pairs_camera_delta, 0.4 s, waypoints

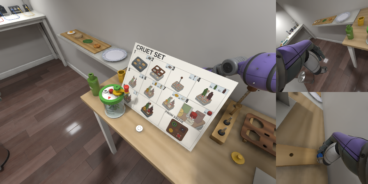R 340 -37 695, 12 65 75, -45 -64 62, 15, tips 15 28 125, 24 56 127, 7 60 125, -10 40 66. L -401 34 334, 0 69 72, 29 69 -66, 28, tips 15 -25 124, 24 -68 125, 6 -68 125, -10 -41 66. Base. Head -12 46. Camera 1417, 0 -70 -72

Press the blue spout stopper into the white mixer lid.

R: position x=+1 y=+2 z=+1 rotation rx=-0.2 ry=+0.1 rz=-0.1 grip=-15 thumb thumb_x=+4 thumb_y=+31 thumb_z=-12 index index_x=-4 index_y=-14 index_z=-8 middle middle_x=-1 middle_y=-13 middle_z=-6 ring ring_x=+0 ring_y=+0 ring_z=-5 | L: position x=+0 y=+0 z=+0 grip=+1 thumb thumb_x=+0 thumb_y=+0 thumb_z=+0 index index_x=+1 index_y=+0 index_z=+0 middle middle_x=+0 middle_y=+0 middle_z=+0 ring ring_x=+0 ring_y=+0 ring_z=+0 | base forward=+0 left=+0 turn_left=+0.0
